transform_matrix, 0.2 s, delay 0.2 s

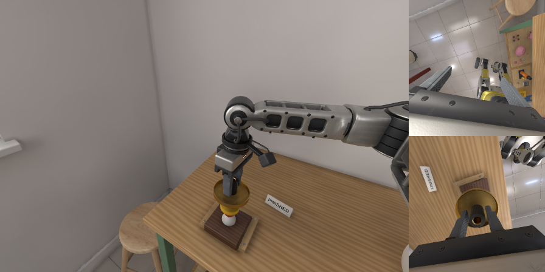R 409 -266 173, 0 0 -100, -44 90 0, 39. L 283 259 359, 0 0 -100, 0 -100 0, 110. Base. Camera 122 -40 520, 79 -39 -48, -44 -90 0
right matrix: -0.899 -0.437 -0.004 0.409 -0.437 0.899 0.003 -0.266 0.002 0.005 -1.000 0.173; gripper: 0.039
left matrix: 1.000 0.001 0.000 0.283 0.001 -1.000 -0.001 0.259 0.000 0.001 -1.000 0.359; gripper: 0.110
base: 0.000 0.000 0.000

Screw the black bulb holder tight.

right matrix: -0.793 -0.609 -0.005 0.409 -0.609 0.793 0.004 -0.266 0.001 0.006 -1.000 0.173
left matrix: 1.000 0.001 0.000 0.284 0.001 -1.000 -0.001 0.259 0.000 0.001 -1.000 0.358
